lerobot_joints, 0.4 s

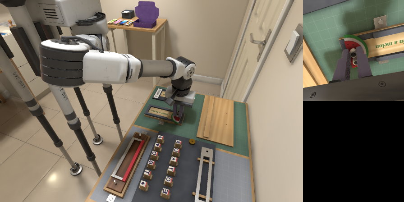R joints 66 107 -103 128 -83 69 -32, 617 -31 49, -1 1 -100, -100 1 1, 13. Torso joints 596. Base. Camera 699 -534 563, -28 70 -66, 93 35 -3
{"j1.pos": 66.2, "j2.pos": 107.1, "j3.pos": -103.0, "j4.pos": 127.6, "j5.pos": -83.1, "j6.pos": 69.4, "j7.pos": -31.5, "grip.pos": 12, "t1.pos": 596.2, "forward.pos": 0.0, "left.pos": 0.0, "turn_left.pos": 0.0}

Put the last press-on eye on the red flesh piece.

{"j1.pos": 65.8, "j2.pos": 106.6, "j3.pos": -104.0, "j4.pos": 127.4, "j5.pos": -84.0, "j6.pos": 68.9, "j7.pos": -31.2, "grip.pos": 8, "t1.pos": 596.2, "forward.pos": -0.2, "left.pos": 0.1, "turn_left.pos": 0.0}
